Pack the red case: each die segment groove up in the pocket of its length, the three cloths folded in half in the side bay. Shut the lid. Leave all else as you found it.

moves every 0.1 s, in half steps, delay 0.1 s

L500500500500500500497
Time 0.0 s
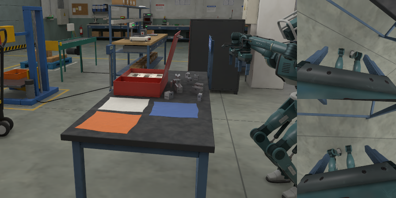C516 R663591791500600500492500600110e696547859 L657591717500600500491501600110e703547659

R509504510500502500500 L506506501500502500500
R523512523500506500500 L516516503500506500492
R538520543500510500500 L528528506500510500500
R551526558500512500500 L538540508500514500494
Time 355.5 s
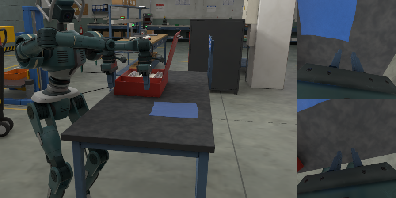C516 R453589616508600498480500402030e392525571 L499590606508600499480500402030e489543682

R602530528495500476500 L603528529495500478500e511508534
R600528527495498476504 L599528529496500479504e509504524
R598528526495498478500 L597528528497500477500
R599528524495500478504 L599528529495498476504
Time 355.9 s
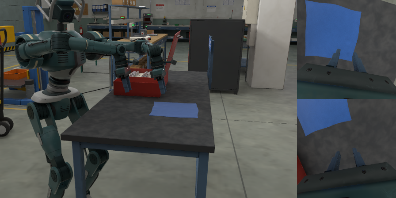C516 R477596622526597495480500402039e403531581 L523597613526597495480500402039e491545689

R600528527495500476500 L599528529495498478500
R598526526495500476500 L597526528494500480500
R584522522496500481500 L583522524496500481500
R566518519497500483503 L566516519497500483503
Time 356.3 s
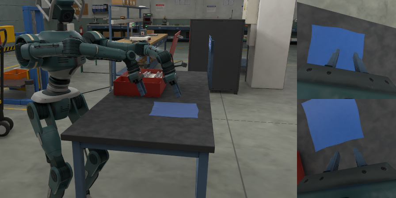C516 R497602628540591492480500402043e412538594 L544603619541591492481500402043e492549693

R549512513499498488500 L547512512499500488500
R533508508500498491500 L532508508499500493500
R518504504 L516504503
R506502501499500497500
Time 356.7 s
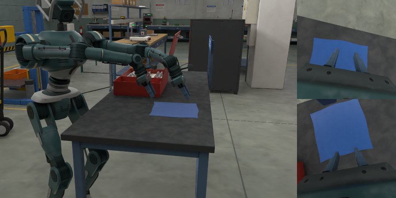C516 R509605632548587491480500402046e415544604 L555606622549587491481501402046e492551693

hold
hold
hold
R497498497500502500500 L497500497 B500500502
R496498494 L495500491500502500500 B501499505
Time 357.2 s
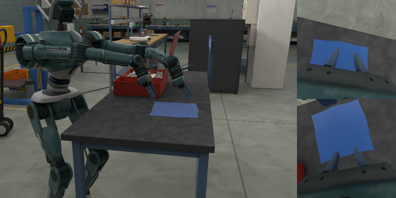C516 R509606632549587490480500402046e416544604 L556606622549587491481500402046e492551693

R493500490500504500500 L493500486500504500500e498492490 B503497508
R491502490500506500500 L489500480500506500500 B505496511
R489502484500506500500 L487500475500506500500 B505496514
R486500483500506500500 L485502474500506500500 B506495517
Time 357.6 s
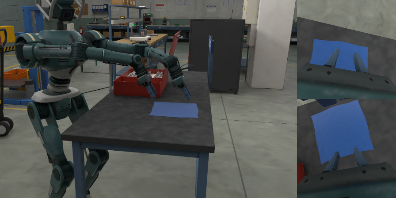C516 R509605632549587490480500402046e417542602 L556606622549587490480500402046e492550692

R485498480500508500500 L483500470500508500500 B507494519
R483500479500508500500 L480498462500510500500 B508493520
R484502477500508500500 L480500461500508500500 B508493521
R484500477500510500500 L480500462500508500500 B508493523
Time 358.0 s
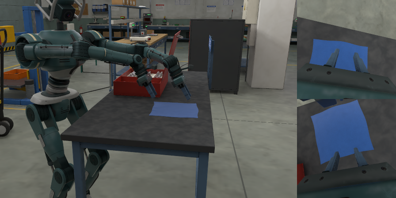C516 R509605631549587490480500402046e420541597 L556606622549587490480500402046e490551691

R482498477500510500500 L479500464500510500500 B508493523
R481500478500508500500 L479500464500510500500 B508493523
R484500477500508500500 L480500462500508500500 B507494522
R485500480500508500500 L482500466500508500500 B507494520
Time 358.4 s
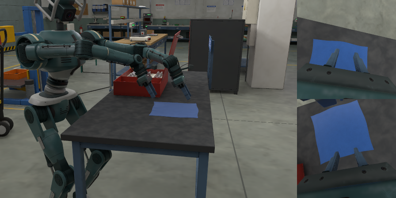C516 R509605631549586490480500402046e425539591 L556606622549587490480500402046e489551691

R486500483499508502500 L484500471500508500500 B507494518
R488500484499508502500 L485500474500506500500 B506495516
R489500484500506500500 L486502476500506500500 B505496514
R491500490500504500500 L490500483 B504497511
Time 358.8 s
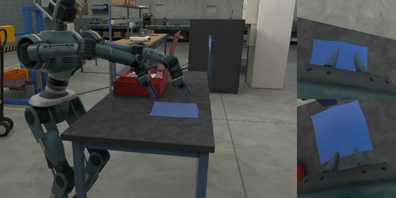C516 R509605631549587490480500402046e429537587 L556606622549587490480501402046e487552690

R494500495 L494500489500502500500 B502497508
R497500497500502500500 L497500492500502500500 B501498504
hold
R500500500
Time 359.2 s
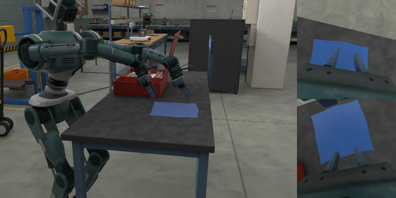C516 R509605631549587490480500402046e431536585 L556607622549587491480501402046e487552689

hold
hold
R504506502 L504508502
R509516504 L511516505
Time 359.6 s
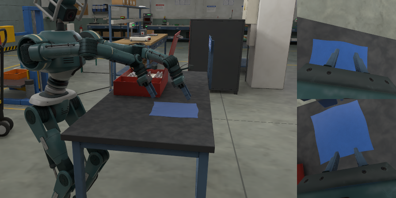C516 R509605631549587490480500402046e431536585 L556606622549587490480500402046e487552689

R516526507 L516526509
R519532511 L519530511
R521534512 L521534512
R520534509500498500500 L522536510
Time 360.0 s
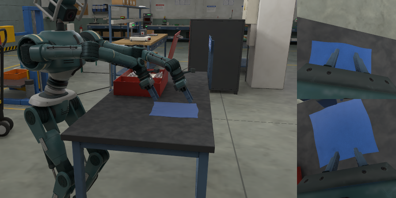C516 R512610633549587490480500402046e432540589 L559611623549587491480501402046e486555688

R516536507 L518538508
R511536505 L513538506
R505532502 L507530503
R502524501 L502524501
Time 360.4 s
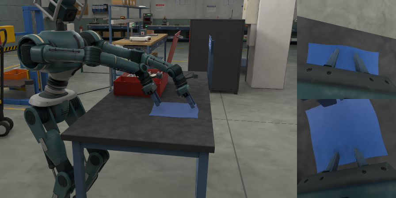C516 R516619634549587490480500402046e433547594 L563620625549587490480500402046e485559684

R500516500 L500516500
R500512500 L500512500
R500508500 L500508500
R500506500 L500506500
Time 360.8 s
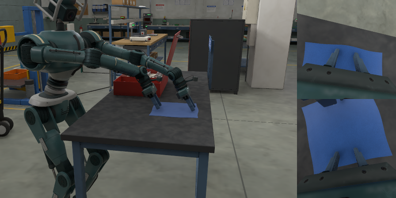C516 R516622635549587490480500402046e433549595 L563623625549587490480500402046e484561683

hold
hold
R500506500500500500492 L500506500499498502492
hold
L498506499499500502490
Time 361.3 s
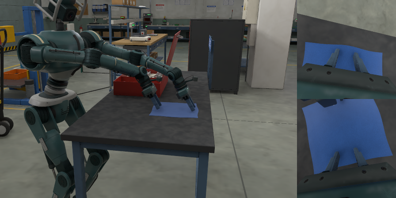C516 R516622635549586491480501402042e433550595 L563623626549586491481501402040e484561683

hold
R500504496499500502494 L498506499500500500503
hold
hold
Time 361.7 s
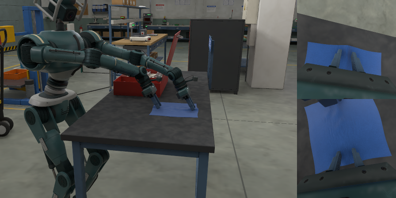C516 R516622635550586491481501402034e433550595 L563623626549587491481500402030e484561683

L500506500
hold
hold
hold
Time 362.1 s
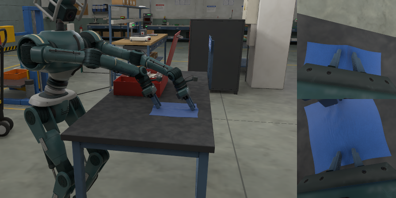C516 R516622635549586491481501402032e433550595 L563623625550586491481500402033e484561683

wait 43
R500504496497500501493 L500506500499500502491
hold
hold
hold
R502504496499502502493 L498506499500500500494
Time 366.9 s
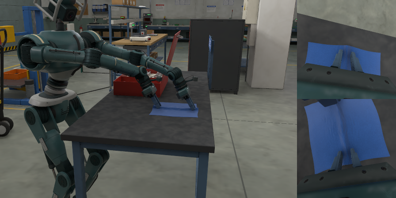C516 R516622635549586491481500402026e433550595 L563623626549586491481500402025e484561683

hold
R501504498500500500500
hold
R499504497500500500493 L499506497501500503493
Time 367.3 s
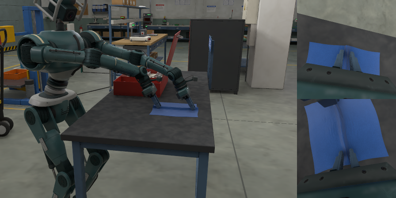C516 R516622635549587491480500402019e433550595 L563623626550586491481500402019e484561683

hold
hold
R501504498
R501504498499500502494 L498506499500500500494
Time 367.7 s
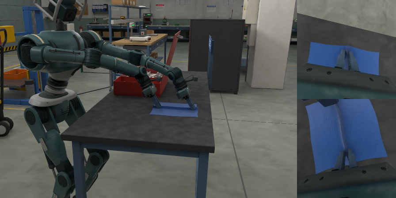C516 R516622635550586491481501402012e433549595 L563623626549587491481501402012e484561682

R501504498499500502494 L498506499500500500494
hold
R500504500500500500495 L500506500499500502495
hold
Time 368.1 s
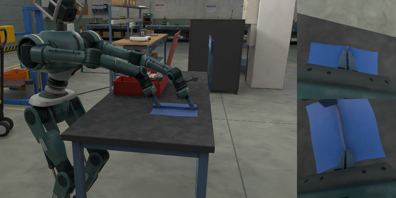C516 R516622635549587490481500402003e433550595 L563623625550586491481501402003e484561683

hold
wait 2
R500492500 L500494500
R500478500 L500478500
R501458498 L502458501
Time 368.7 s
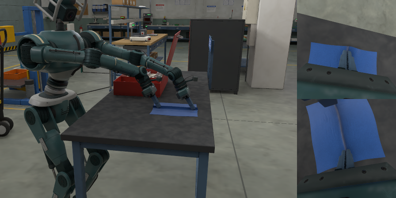C516 R516622635549586490481500402002e433549595 L563623625549587491481500402002e484561683

R500446500 L500444500
R500440500 L499440502
R499440502 L499442502e507466514
R497442501 L497440501e508464512
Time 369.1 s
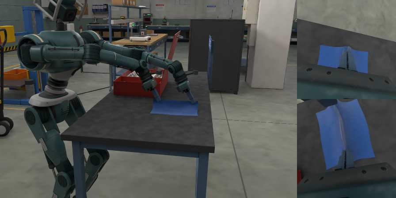C516 R516611634549586490481500402002e433543593 L563612625549587491481500402002e485556686

R493444501 L493440501
R488446503501500503500 L486444502501500503500
R483444503500500504500 L481446503500500504500
R476448505501500507500 L474448504501500507500
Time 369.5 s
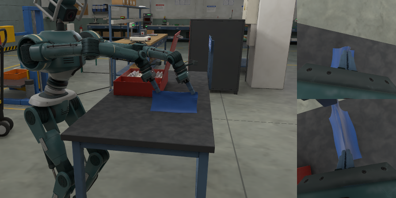C516 R515601635549587490481500402002e432536591 L562601626549587491481500402002e487549689

R469452506501500507500 L469452506501500507500
R465454509503500508500 L466454507501500507500
R464454508503500508500 L462456507503500508500
R464456508500500509500 L462454507503500508500
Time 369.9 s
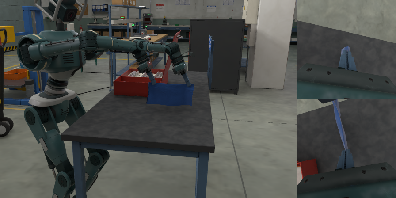C516 R508588636544589491481500402002e430529588 L555589627544589491481500402002e488544693

R461458509500500509500 L460456506502500510500e500472515
R458460510502500510500 L458460510500500509500e502472521
R455464508502502510500 L454464510502500510500
R451470511502502510500 L448470508501500512500
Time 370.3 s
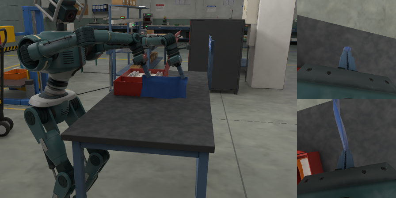C516 R500579638539592492481500402002e428523586 L546580629539592493481500402002e488539698

R444478512503500512500 L445478511503500512500
R444482512502500514500 L442484512502500514500
R442488512502500514500 L440488513502500514500
R442492513502500514500 L442492513504500515500
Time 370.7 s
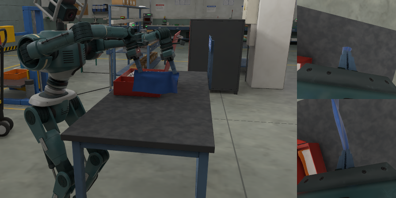C516 R488574640531595494480500402002e426518583 L535575631531595494481500402002e488537702

R440492513504500515500 L442492512504500515500
R439492514504500515500 L440492513502500514500
R440492513502500514500 L438492512502500514500e499492517
R442492513502500514500 L440492513502500514500
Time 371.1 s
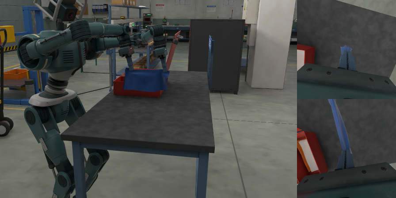C516 R475572642521598496480500402002e424516580 L522573633521598496481500402002e489536705

R440492513502500514500 L442492512502500514500
R440492513504500515500 L440492511502500514500
R440492513504500515500 L440492513502500514500
R440492513504500515500 L440490513503500512500e498484510
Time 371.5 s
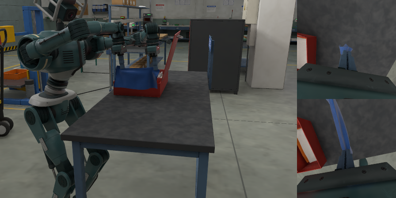C516 R463570645511599498480500402002e423515578 L509571636511599498481500402002e488536708

R442492513502500514500 L442492512503500512500e496476514
R453492512501500512500 L453492507503500512500e496478509
R466494507500500509500 L469496506502500510500e497484507
R483498503 L485498504
